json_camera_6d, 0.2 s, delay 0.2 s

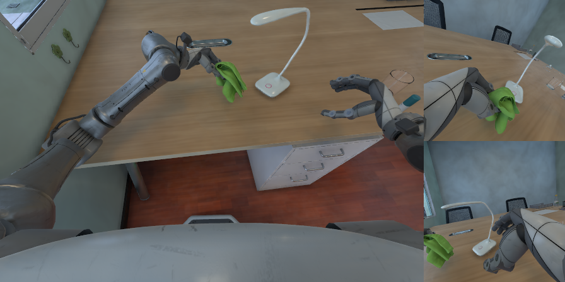R 332 -119 479, -59 -17 79, 40 -91 11, 70, tips 12 8 134, 25 94 136, 6 94 135, -12 95 131. L 41 -241 616, 78 49 38, -22 79 -58, 3, tips 16 -37 135, 26 -55 136, 9 -56 138, -11 -52 132. Camera 527, 0 -52 -85
{"right": {"position": [0.332, -0.119, 0.479], "rotation": [-0.696, -0.381, -0.609, 0.403, -0.909, 0.109], "gripper": 0.070, "thumb": [0.012, 0.008, 0.134], "index": [0.025, 0.094, 0.136], "middle": [0.006, 0.094, 0.135], "ring": [-0.012, 0.095, 0.131]}, "left": {"position": [0.041, -0.241, 0.616], "rotation": [0.587, -0.370, -0.721, -0.215, 0.787, -0.579], "gripper": 0.003, "thumb": [0.016, -0.037, 0.135], "index": [0.026, -0.055, 0.136], "middle": [0.009, -0.056, 0.138], "ring": [-0.011, -0.052, 0.132]}}

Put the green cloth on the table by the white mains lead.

{"right": {"position": [0.332, -0.120, 0.479], "rotation": [-0.695, -0.382, -0.609, 0.403, -0.909, 0.109], "gripper": 0.070, "thumb": [0.012, 0.007, 0.134], "index": [0.025, 0.094, 0.136], "middle": [0.006, 0.094, 0.135], "ring": [-0.012, 0.096, 0.131]}, "left": {"position": [-0.035, -0.277, 0.622], "rotation": [0.659, -0.536, -0.527, 0.081, 0.748, -0.659], "gripper": 0.000, "thumb": [0.022, -0.083, 0.111], "index": [0.018, -0.028, 0.122], "middle": [0.005, -0.039, 0.128], "ring": [-0.011, -0.052, 0.132]}}
